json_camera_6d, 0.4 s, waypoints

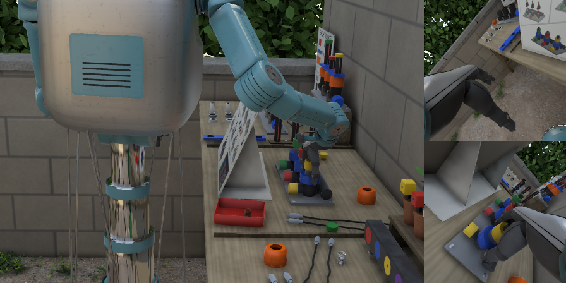R 282 97 1676, -2 95 30, -12 -30 95, 61, tips 15 9 124, 21 85 126, 4 84 126. L -165 -12 1898, -2 95 31, -13 30 -94, 96, tips 15 12 123, 21 -106 124, 4 -106 125. Base. Camera 670, 2 -95 -31
{"right": {"position": [0.282, 0.097, 1.676], "rotation": [-0.993, 0.012, -0.118, -0.117, -0.299, 0.947], "gripper": 0.061, "thumb": [0.015, 0.009, 0.124], "index": [0.021, 0.085, 0.126], "middle": [0.004, 0.084, 0.126]}, "left": {"position": [-0.165, -0.012, 1.898], "rotation": [0.992, 0.062, -0.113, -0.127, 0.302, -0.945], "gripper": 0.096, "thumb": [0.015, 0.012, 0.123], "index": [0.021, -0.106, 0.124], "middle": [0.004, -0.106, 0.125]}, "base": [0.000, 0.000, 0.000]}

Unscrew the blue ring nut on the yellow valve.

{"right": {"position": [0.282, 0.096, 1.677], "rotation": [-0.993, -0.058, 0.107, 0.119, -0.304, 0.945], "gripper": 0.051, "thumb": [0.016, 0.020, 0.123], "index": [0.021, 0.077, 0.125], "middle": [0.004, 0.078, 0.125]}, "left": {"position": [-0.165, -0.012, 1.899], "rotation": [0.992, 0.061, -0.114, -0.127, 0.302, -0.945], "gripper": 0.096, "thumb": [0.015, 0.012, 0.123], "index": [0.021, -0.106, 0.124], "middle": [0.004, -0.106, 0.125]}, "base": [0.000, 0.000, 0.000]}
